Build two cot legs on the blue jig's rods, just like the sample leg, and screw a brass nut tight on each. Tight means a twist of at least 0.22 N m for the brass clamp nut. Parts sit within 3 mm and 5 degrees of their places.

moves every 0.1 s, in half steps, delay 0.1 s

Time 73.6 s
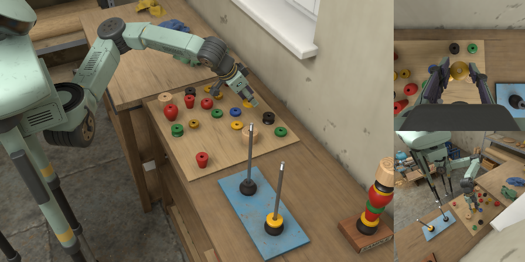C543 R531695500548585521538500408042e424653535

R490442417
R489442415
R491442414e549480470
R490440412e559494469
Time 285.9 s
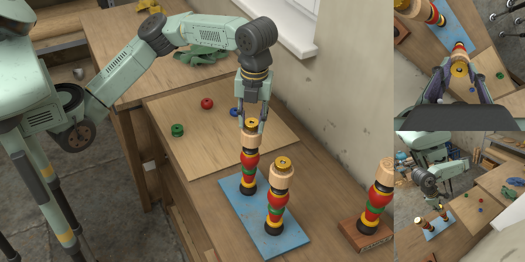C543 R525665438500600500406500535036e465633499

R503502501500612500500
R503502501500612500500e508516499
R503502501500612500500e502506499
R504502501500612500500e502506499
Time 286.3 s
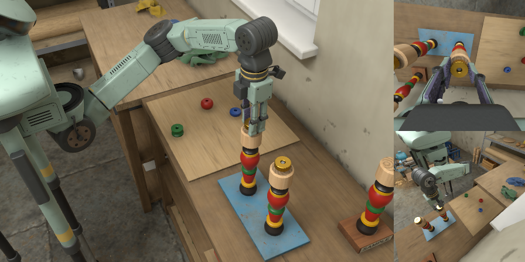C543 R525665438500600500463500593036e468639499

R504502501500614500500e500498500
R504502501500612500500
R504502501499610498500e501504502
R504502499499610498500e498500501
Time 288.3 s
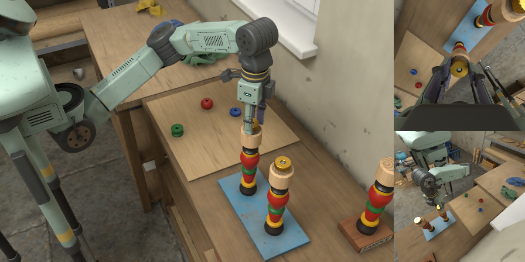C543 R525666438500600500443500418036e470643498

hold
hold
hold
R502500499500500500510
R502500499500494500500
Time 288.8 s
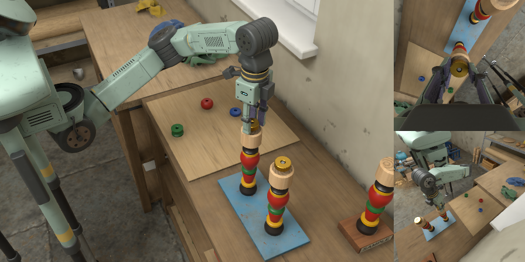C543 R525666438500600500438500422036e470643498

R502500499500470500500
R500498500500440500500
R498498501500414500500
R498500501500398500500
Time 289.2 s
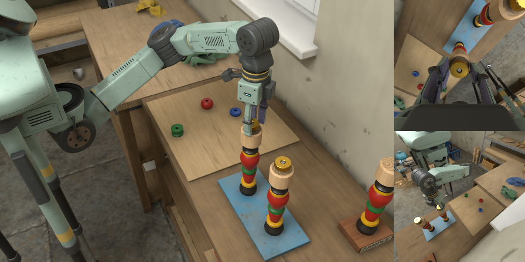C543 R525665437500600500464500407047e469640498

R500500500500390500500e480468503
R500500500500386500500
R501498502500388500500
R501500502500388500500
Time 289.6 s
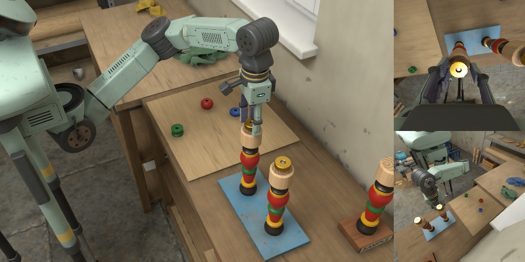C543 R525666438500600500533501406047e466635498

R500500500499390498500
R500500500499390498500e494490502
R500498500498390501500e499498503
R500502500498390501500e503504501
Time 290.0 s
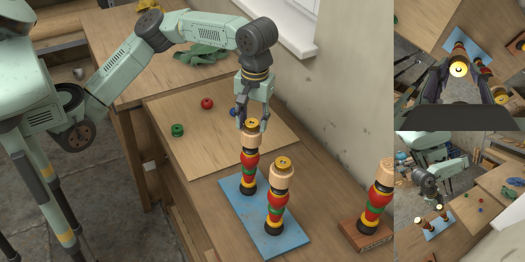C543 R525665438500600500592500461047e463630498

R500500500500386500500e497498499
R500500500500388500500e500502500
R501500502500386500500e500498500
R500500500500388500500e503502501
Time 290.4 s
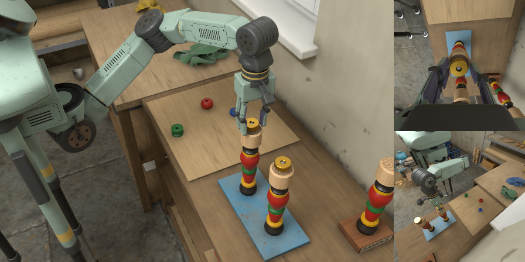C543 R525665438500600500591500542047e463630498

R498500501500388500500e500498500
R498500501500388500500e500502500
R500500500500390500500e497498499
R500500500500388500500e502500499
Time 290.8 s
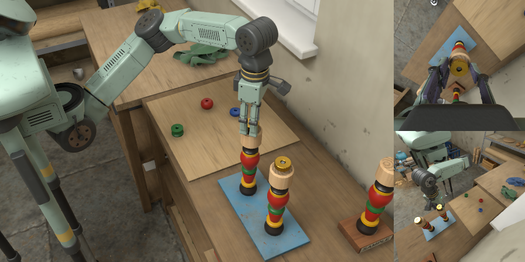C543 R525665438500600500520500598047e463630498

R500500500500390500500e504506501
R500500500500388500500e502502499
R500500500500390500500e502502499
R500498500500388500500e500498500
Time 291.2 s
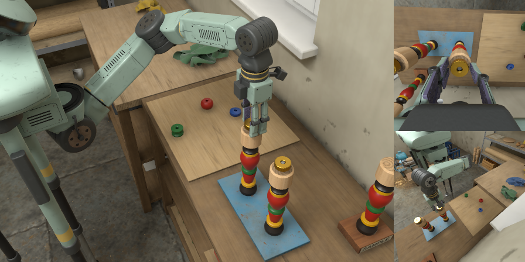C543 R525665438500600500441500581047e463631498

R499500498498390501500e502502499
R500500500500390500500e499498498
R500500500500390500500
R500500500500392500500
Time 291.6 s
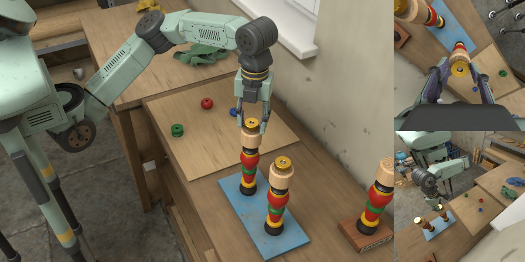C543 R525665438500600500401500512047e463629498

R500500500500404500500e487478494
R500500500500424500480e503504501
R502502499498456501500
hold
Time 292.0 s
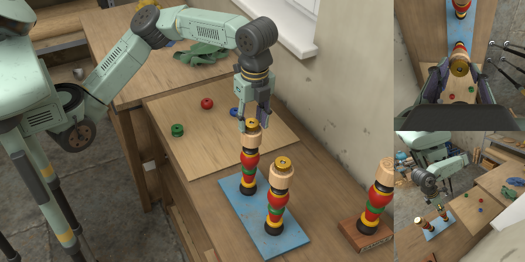C543 R525665438500600500412500453046e461627497

R500502500
R501502502502506499500
R501502502502530499500
R501502502500558500500
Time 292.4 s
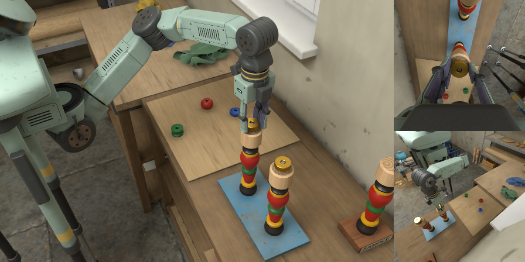C543 R525666437500600500414500449037e462628498

R501502502500586500500
R501502502500604500500e521536505
R501502502500610500500
R503502501500610500500
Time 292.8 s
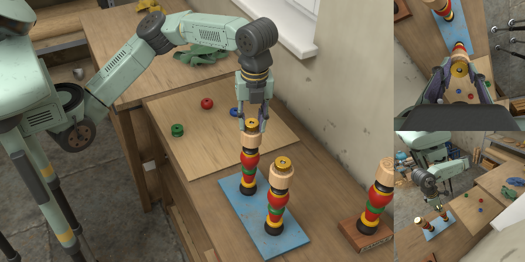C543 R525666437500600500400500506036e465633499

R503502501500612500500
R503502503500614500500
R503502503500614500500e506512500
R505502502500610500500
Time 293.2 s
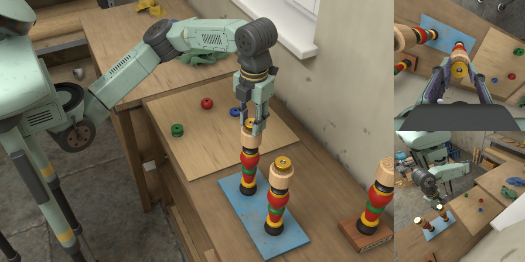C543 R525666438500600500444500583036e468639499

R505502502500612500500e500500500
R504502501500612500500e496496501
R506502500499612498500e500502500
R506502500499614498500e498498501
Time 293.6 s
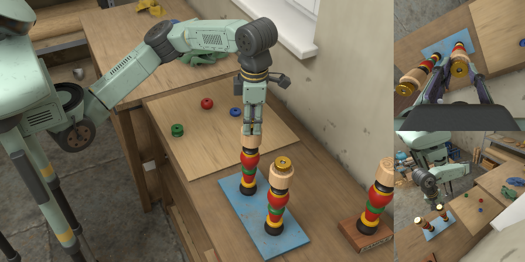C543 R525666438499600500513500599036e468639499

R506502500499612498500
R506502498498612501500e498498501
R506502498498614501500
R506502498497614499500e498498501
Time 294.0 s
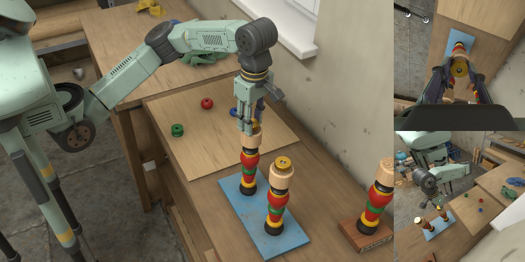C543 R525666438499600500588500548036e469640499

R506502498497612499500e498496501
R503502497498612501500
R503502497500612500500e502502499
R503502497500612500500
